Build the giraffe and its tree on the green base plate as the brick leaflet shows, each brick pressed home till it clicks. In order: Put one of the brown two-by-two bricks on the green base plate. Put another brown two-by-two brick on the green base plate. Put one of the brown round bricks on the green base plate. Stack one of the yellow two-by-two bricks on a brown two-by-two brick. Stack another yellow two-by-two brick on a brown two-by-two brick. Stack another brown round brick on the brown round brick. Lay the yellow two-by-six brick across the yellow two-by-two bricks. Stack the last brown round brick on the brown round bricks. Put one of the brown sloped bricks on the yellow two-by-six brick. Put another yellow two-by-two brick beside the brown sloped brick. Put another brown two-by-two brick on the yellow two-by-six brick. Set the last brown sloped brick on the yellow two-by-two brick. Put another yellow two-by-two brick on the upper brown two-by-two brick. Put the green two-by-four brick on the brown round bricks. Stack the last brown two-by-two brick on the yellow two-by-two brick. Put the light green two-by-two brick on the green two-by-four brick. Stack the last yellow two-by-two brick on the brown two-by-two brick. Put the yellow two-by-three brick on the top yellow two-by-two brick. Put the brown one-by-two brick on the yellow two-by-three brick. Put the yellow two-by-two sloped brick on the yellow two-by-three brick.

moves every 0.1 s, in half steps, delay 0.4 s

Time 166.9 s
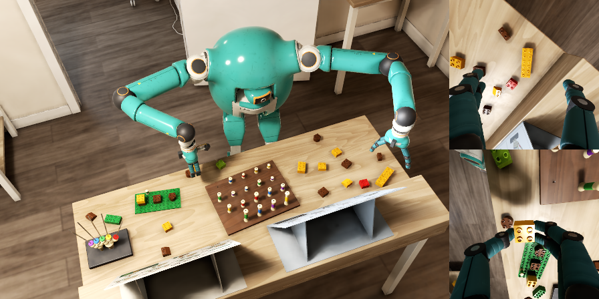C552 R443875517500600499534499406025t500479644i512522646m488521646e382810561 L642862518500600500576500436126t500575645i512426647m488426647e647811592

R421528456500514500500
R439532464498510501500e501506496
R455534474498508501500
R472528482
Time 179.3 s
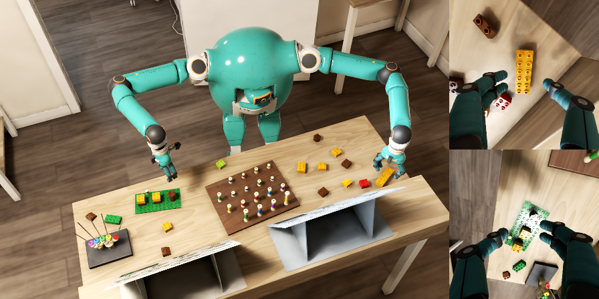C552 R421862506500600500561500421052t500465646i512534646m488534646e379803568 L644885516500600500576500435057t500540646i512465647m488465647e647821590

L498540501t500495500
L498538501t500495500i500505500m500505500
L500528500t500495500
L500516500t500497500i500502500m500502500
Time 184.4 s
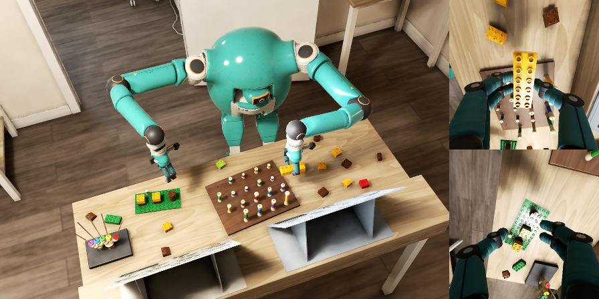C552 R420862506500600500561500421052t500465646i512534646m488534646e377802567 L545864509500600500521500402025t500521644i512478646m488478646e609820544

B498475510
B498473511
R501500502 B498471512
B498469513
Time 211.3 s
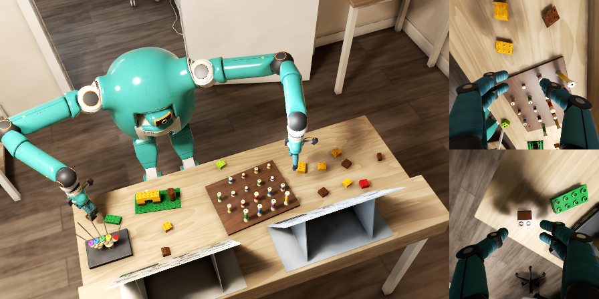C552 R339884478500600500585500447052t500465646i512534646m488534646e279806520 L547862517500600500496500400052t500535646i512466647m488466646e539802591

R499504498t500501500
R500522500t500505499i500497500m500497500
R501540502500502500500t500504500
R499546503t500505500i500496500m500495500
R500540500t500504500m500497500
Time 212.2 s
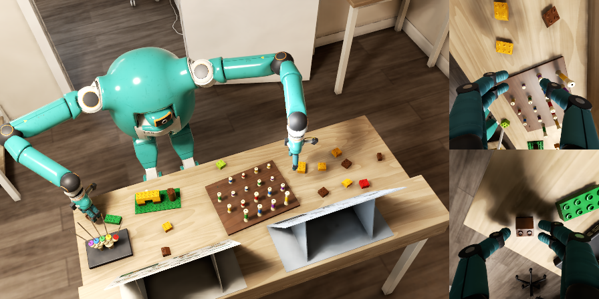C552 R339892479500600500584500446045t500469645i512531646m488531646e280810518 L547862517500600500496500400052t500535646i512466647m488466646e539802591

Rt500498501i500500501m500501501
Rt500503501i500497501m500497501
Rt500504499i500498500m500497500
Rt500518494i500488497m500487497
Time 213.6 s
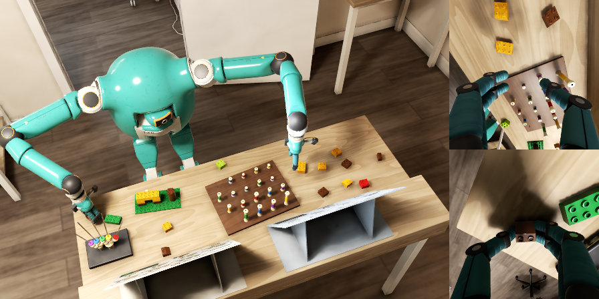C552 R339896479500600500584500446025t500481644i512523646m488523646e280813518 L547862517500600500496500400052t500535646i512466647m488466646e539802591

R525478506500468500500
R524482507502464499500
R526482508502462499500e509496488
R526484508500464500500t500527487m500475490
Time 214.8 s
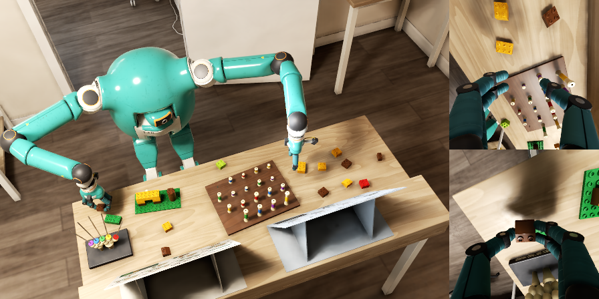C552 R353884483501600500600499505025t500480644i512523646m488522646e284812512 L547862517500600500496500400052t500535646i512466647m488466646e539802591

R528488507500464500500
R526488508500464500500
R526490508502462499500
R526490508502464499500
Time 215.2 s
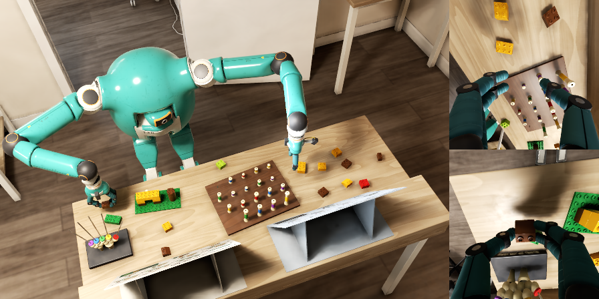C552 R358881484501600500596499528025t500480644i512523646m488522646e287813509 L547862517500600500496500400052t500535646i512466647m488466646e539802591

R528490507500464500500
R528490507500464500500e521498482
R528492507500464500500
R528492507500464500500
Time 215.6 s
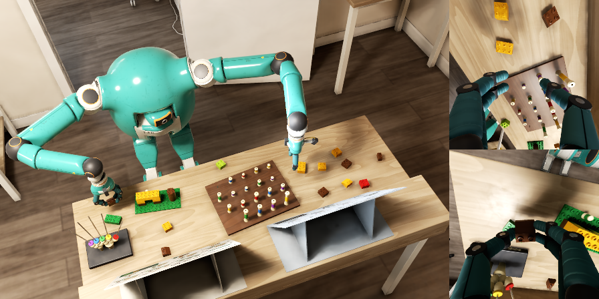C552 R364879486501600501585499553025t500480644i512523646m488522646e291815506 L547862517500600500496500400052t500535646i512466647m488466646e539802591

R528492507502462499500
R528492507502462499500
R526492508500464500500
R528492507500464500500
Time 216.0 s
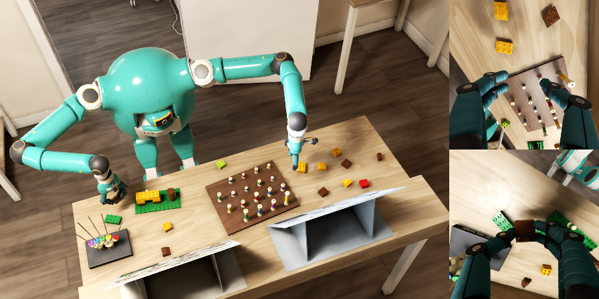C552 R371877487501600501565499576025t500480644i512523646m488522646e296815502 L547862517500600500496500400052t500535646i512466647m488466646e539802591

R528494507502464499500
R529496509502464499500
R529496509500464500500
R528496507500464500500
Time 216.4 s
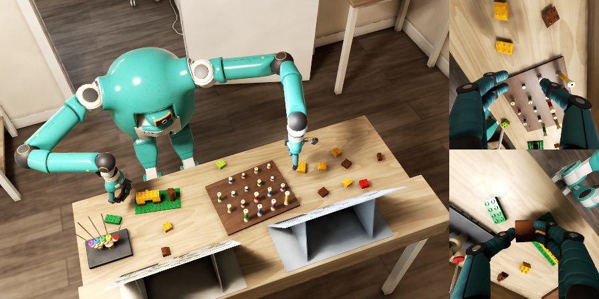C552 R376875489501600501541499591025t500480644i512523646m488522646e301817498 L547862517500600500496500400052t500535646i512466647m488466646e539802591

R528498507500464500500
R531500508500464500500
R532504508500468500500
R531508508502474499500
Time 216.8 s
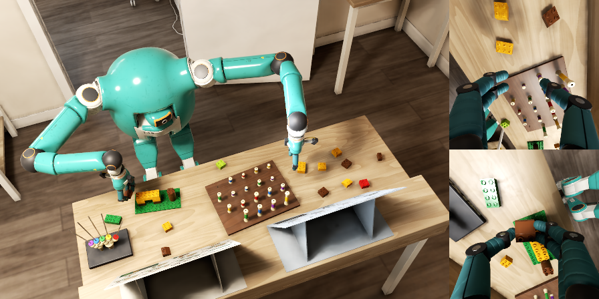C552 R383874491500600502515498599025t500480644i512523646m488522646e307818495 L547862517500600500496500400052t500535646i512466647m488466646e539802591

R524514507
R514516504499496498500
R505512502
hold
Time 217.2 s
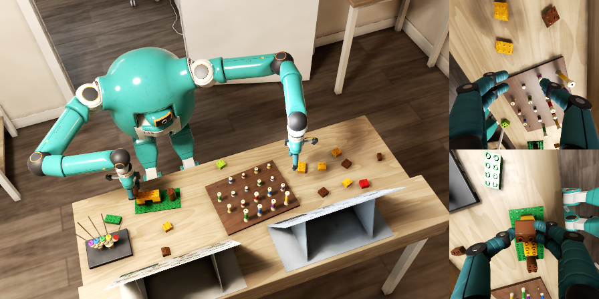C552 R388874492500600502492498600025t500480644i512523646m488522646e314820491 L547862517500600500496500400052t500535646i512466647m488466646e539802591

Rt500526488i500475490
hold
hold
R499506504
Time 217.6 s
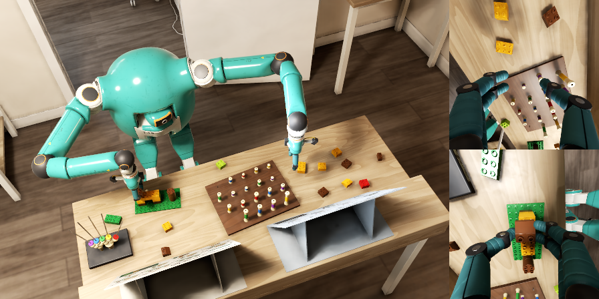C552 R392877493500600502486498599025t500480644i512523646m488522646e317822490 L547862517500600500496500400052t500535646i512466647m488466646e539802591

R498510507
R498510507
R499510503
R500508500
R500508500
R500510500
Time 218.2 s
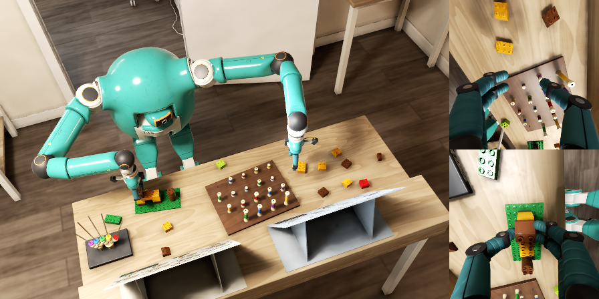C552 R392878494500600502486498599025t500480644i512523646m488522646e316823490 L547862517500600500496500400052t500535646i512466647m488466646e539802591

R500514500
R498518501
R497520499
R500518500
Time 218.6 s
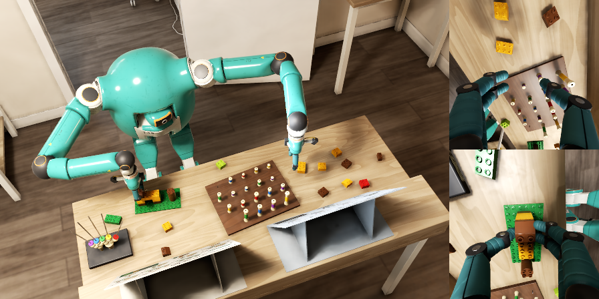C552 R392879494500600502486498599025t500480644i512523646m488522646e316824491 L547862517500600500496500400052t500535646i512466647m488466646e539802591

Rt500528486i500477492m500476492
hold
hold
R498508501t500515494i500488496m500487496
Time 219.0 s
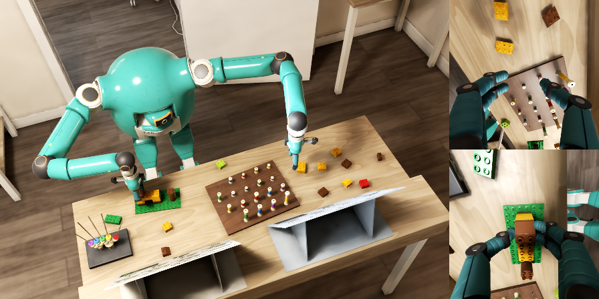C552 R392881494501600502486498599025t500480644i512522646m488522646e316825491 L547862517500600500496500400052t500535646i512466647m488466646e539802591

R498500501t500499500i500499500m500499500
Rt500499500i500501500m500501500
Rt500498500i500502500m500502500
Rt500497500i500503500m500503500
R500500500t500492500i500506500m500506500
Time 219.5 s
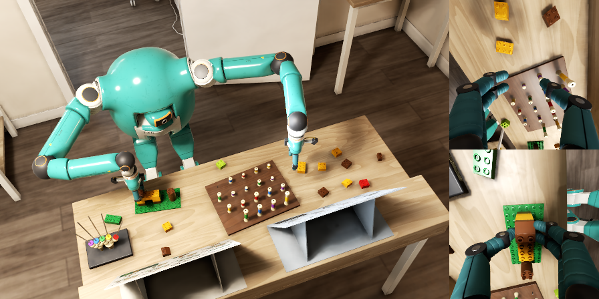C552 R392880494501600502486498599026t500480644i512523646m488522646e316825491 L547862517500600500496500400052t500535646i512466647m488466646e539802591

Rt500491500
Rt500494500
R500498500t500497501 L503502501
R495482498e494482500 L513508506
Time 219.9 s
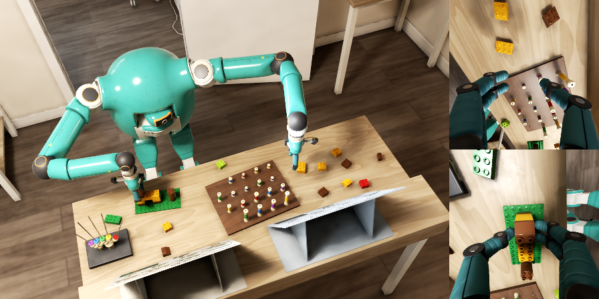C552 R391881494500600502486498599032t500476644i512526646m488525646e316825491 L547862517500600500496500400052t500535646i512466647m488466646e539802591

R485466495t500495501i500505501m500505501 L528514513
R466454487500498500500t500492500i500508500m500508500 L547524524
R441450478500496500500t500493500i500507500 L562532531
R422454470500494500500 L571538534
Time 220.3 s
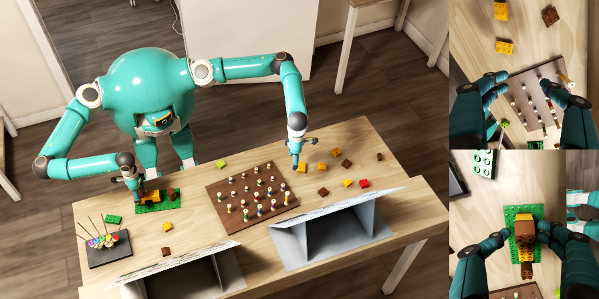C552 R391880494500600502486498599044t500469645i512530646m488530646e316825491 L547862517500600500496500400052t500535646i512466647m488466646e539802591

R410464466500494500500i500502500m500502500 L578542536
R404472464498494501500 L581548537
R402478463498494501500 L577548537
R402484463500494500500 L564546532
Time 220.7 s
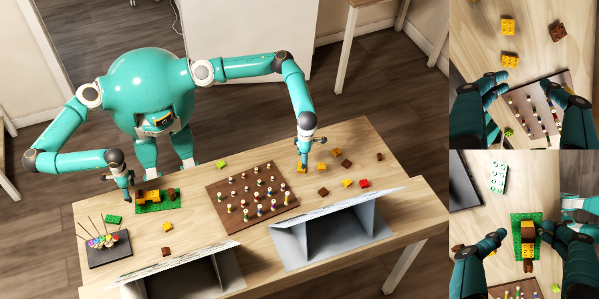C552 R382870491501600502484498599058t500462645i512537646m488537647e309818493 L559868522500600500496500400052t500535646i512466647m488466646e539802593

R402486463500492500500 L551542524
R400490463499492503500 L533534516
R403492465499494503500 L518524509
R414494467498494501500 L508514504
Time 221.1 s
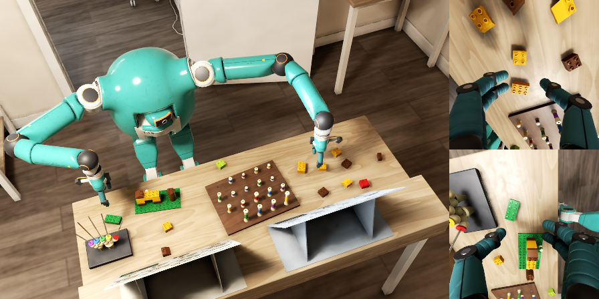C552 R361864483501600501479499598060t500461645i512538646m488538647e292810505 L575878530499600500496500400052t500535646i512466647m488466646e540805594

R426496471
R447498481500496500500
R466500487 L500500500
R483500493
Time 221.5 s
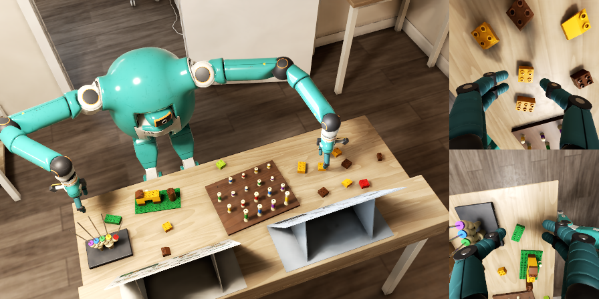C552 R340862475500600501475499597060t500461645i512538646m488538647e281802519 L581885532499600500496500400052t500535646i512466647m488466646e540809592

hold
hold
hold
L492518496500502500500t500497500i500502500m500501500
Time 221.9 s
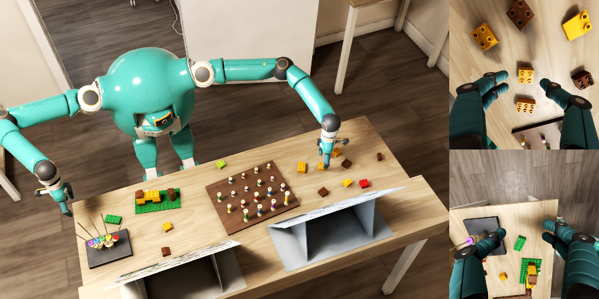C552 R330862471501600500472500596060t500461645i512538646m488538647e278799525 L582885532499600500496500400052t500535646i512466647m488466646e540810592

L487534492t500492498i500506499m500506499
L489542493500502500500t500495500i500505500m500505500
L497538497t500495500i500505500m500505500
L500528500t500497501i500504501m500504501
L500516500t500496500i500503500m500503500
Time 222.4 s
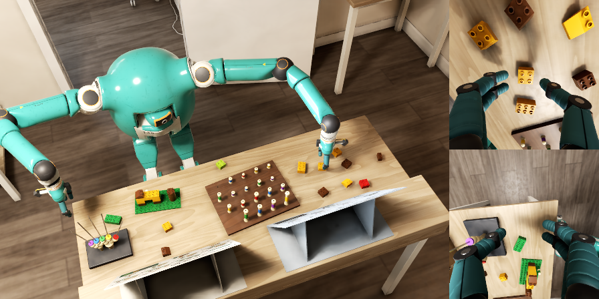C552 R330862471500600500472500596060t500461645i512538646m488538647e278798525 L581887532500600500495500400050t500534646i512467647m488467646e540810592

L500508500t500488497i500509498m500509498
Lt500499500i500501500m500502500
L500500500
Lt500497500i500503500m500502500
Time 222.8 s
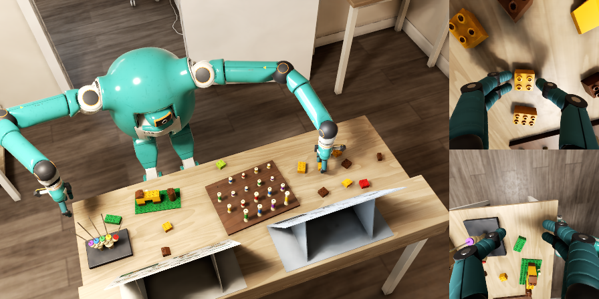C552 R330862471500600500472500596060t500461645i512538646m488538647e278798525 L580894531500600500494500400038t500528646i512473647m488472647e540813591

Lt500483494i500513496m500512496
Lt500471487i500522492m500522492
Lt500470485i500524490m500524491
Li500525490m500524491
hold
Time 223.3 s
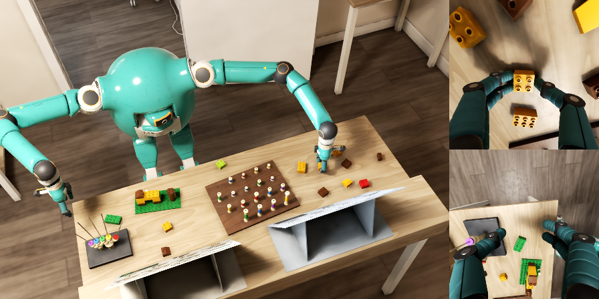C552 R330862471500600500472500596060t500461645i512538646m488538647e278798525 L580895531500600500494500400032t500525645i512475647m488475646e540814591

hold
L497480499
L490458497
L472438493
L452428490500498500500
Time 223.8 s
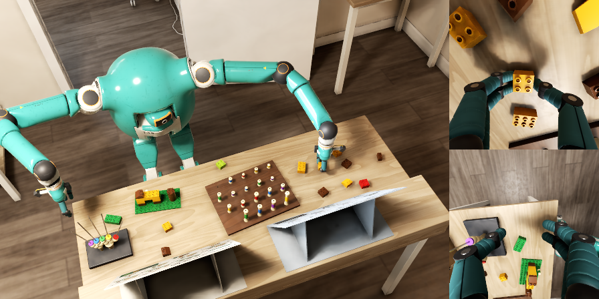C552 R330862471500600500472500596060t500461645i512538646m488538647e278798525 L580895531500600500494500400025t500520644i512478646m488478646e540814591

L431430484500496500500
L417440481
L408450480501498502500
L403458479501496502500
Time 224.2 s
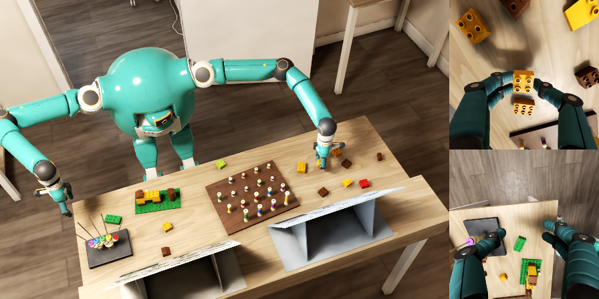C552 R330862471500600500472500596060t500461645i512538646m488538647e278798525 L577887531500600500494500400025t500520644i512478646m488478646e540809593

L399466478501496502500
L396470477501496502500
L396474477
L396480475501498502500e501502478
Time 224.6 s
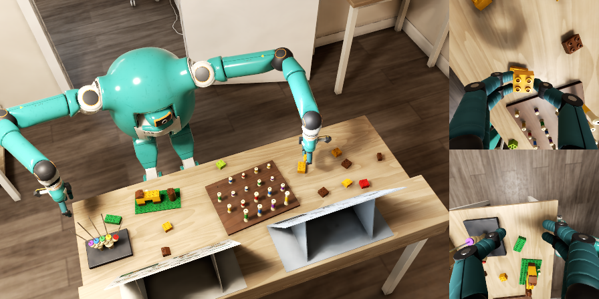C552 R330862471500600500472500596060t500461645i512538646m488538647e278798525 L560873527501600500497500400025t500520644i512478646m488478646e539801598

L394482476501496502500
L394484476
L394488476501498502500
L394490476501496502500
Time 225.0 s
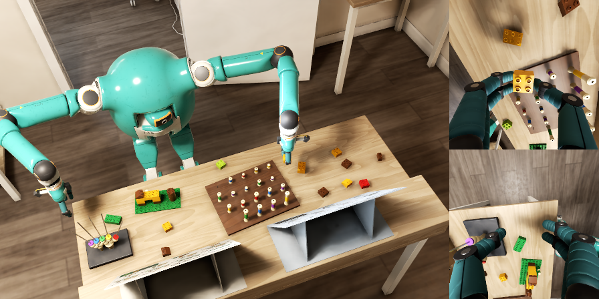C552 R330862471500600500472500596060t500461645i512538646m488538647e278798525 L538867523501600500499500400025t500520644i512478646m488478646e539800597

L392490477
L392492477501498502500
L392496477501496502500e481524417
L394498476e477520417
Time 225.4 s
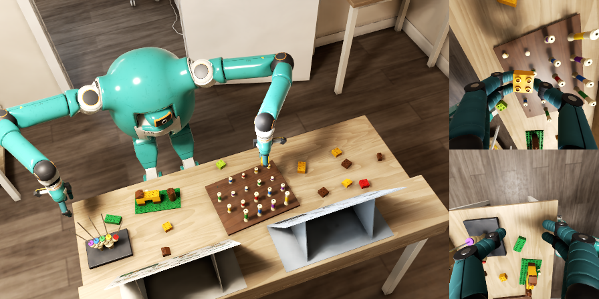C552 R330862471500600500472500596060t500461645i512538646m488538647e278798525 L515863518501600501501501400025t500520644i512478646m488478646e539803589

L395498478501498502500
L395500478501496502500
L392500477
L392502477500498500500
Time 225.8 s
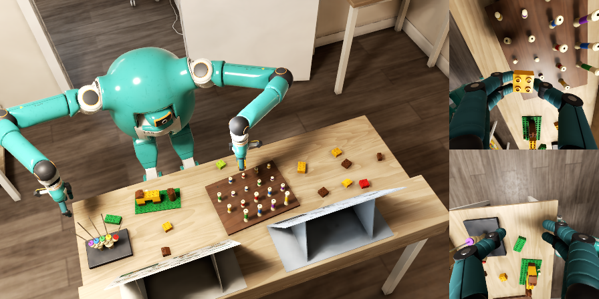C552 R330862471500600500472500596060t500461645i512538646m488538647e278798525 L492862514500600501504501400025t500520644i512478646m488478646e537809573

L395504478500496500500
L395506478
L393508479501498502500
L395508478501496502500
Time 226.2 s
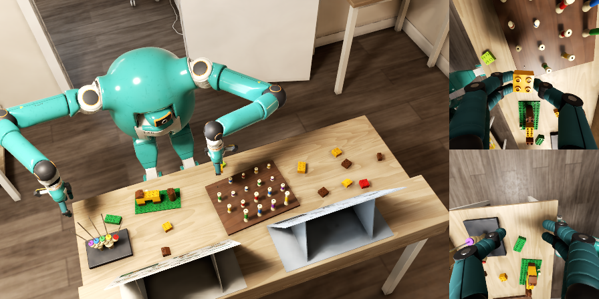C552 R330862471500600500472500596060t500461645i512538646m488538647e278798525 L472862510500600501506501400025t500520644i512478646m488478646e528814553

L394510476
L395514478500498500500
L395516478498498501500e408500450
L396518477498496501500
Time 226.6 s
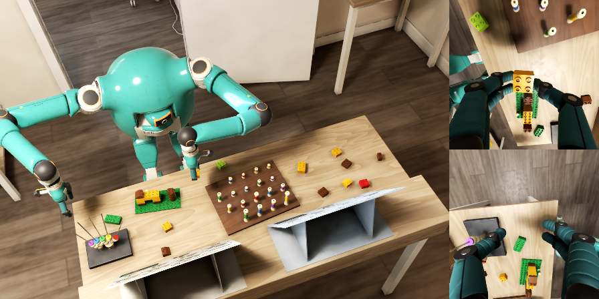C552 R330862471500600500472500596060t500461645i512538646m488538647e278798525 L446863505500600502508502400025t500520644i512478646m488478646e513817535

L403522479
L415526481501498502500
L431526486
L447528489498498501500
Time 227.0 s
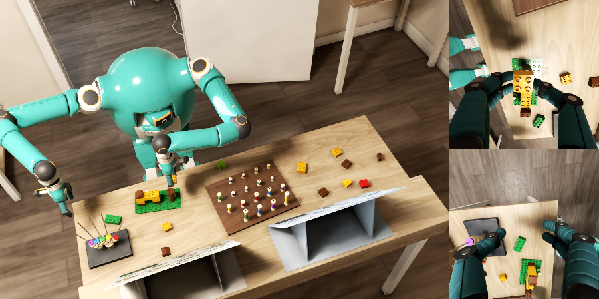C552 R330862471500600500472500596060t500461645i512538646m488538647e278798525 L423865500500600502511502401025t500520644i512478646m488478646e493818523

L466526493
L482522496
L494514500
hold
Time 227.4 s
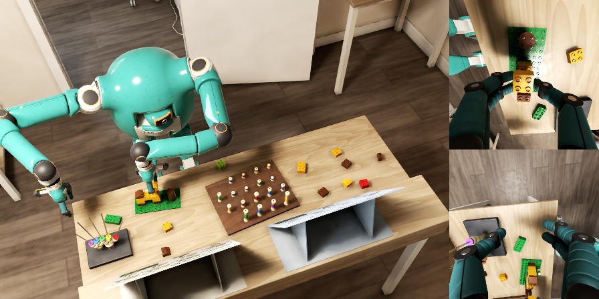C552 R330862471500600500472500596060t500461645i512538646m488538647e278798525 L406870496500600503512503401025t500520644i512478646m488478646e476820517

hold
hold
L492504496
L485508495500498500500
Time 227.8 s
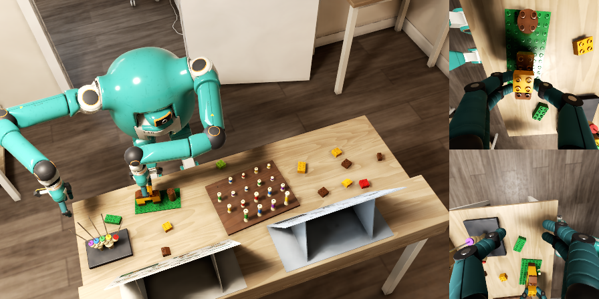C552 R330862471500600500472500596060t500461645i512538646m488538647e278798525 L400875495500600502513502401025t500520644i512478646m488478646e471823517

L488510496
L496510499
L500508500
L502508499
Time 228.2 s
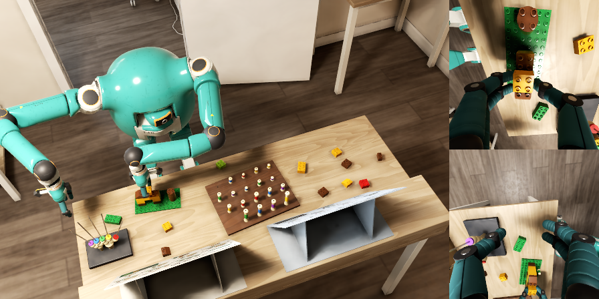C552 R330862471500600500472500596060t500461645i512538646m488538647e278798525 L399876495500600502513502401025t500520644i512478646m488478646e470823517

L500510500
L500514500
L501518502
L501520502
